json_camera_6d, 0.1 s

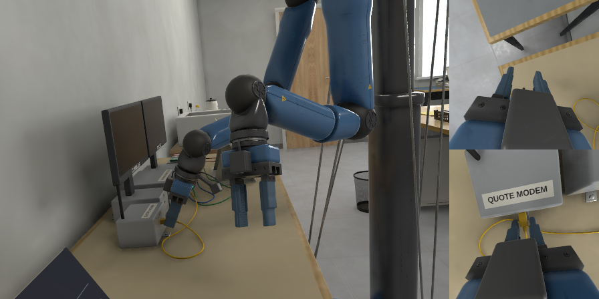R -145 191 974, -33 92 20, 3 -20 98, 24. L 52 120 615, 6 98 -18, -83 15 54, 44. Base. Camera 411, -9 -98 -20
{"right": {"position": [-0.145, 0.191, 0.974], "rotation": [-0.943, -0.332, -0.038, 0.032, -0.202, 0.979], "gripper": 0.024}, "left": {"position": [0.052, 0.120, 0.615], "rotation": [-0.560, -0.112, -0.821, -0.826, 0.147, 0.544], "gripper": 0.044}, "base": [0.000, 0.000, 0.000]}

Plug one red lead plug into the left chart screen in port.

{"right": {"position": [-0.140, 0.182, 0.973], "rotation": [-0.943, -0.330, -0.046, 0.023, -0.202, 0.979], "gripper": 0.024}, "left": {"position": [0.030, 0.119, 0.668], "rotation": [-0.629, -0.097, -0.771, -0.776, 0.135, 0.616], "gripper": 0.044}, "base": [0.000, 0.000, 0.000]}
